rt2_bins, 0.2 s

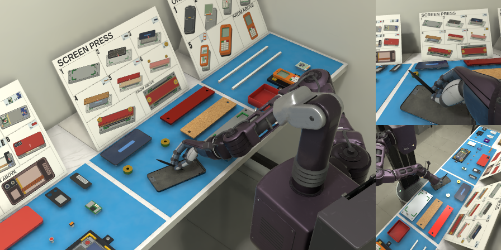R 478 17 37, 13 69 -72, 99 -14 4, 2, tips 13 32 104, 21 46 105, 4 46 104, -8 34 49, -17 32 45. Base. Camera -378 609 1105, 60 -45 -66, -59 -80 0

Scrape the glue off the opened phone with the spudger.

0 135 167 128 128 127 129 255 128 128 128 128 128 128 128 128 128 128 128 128 128 128 128 128 128 128
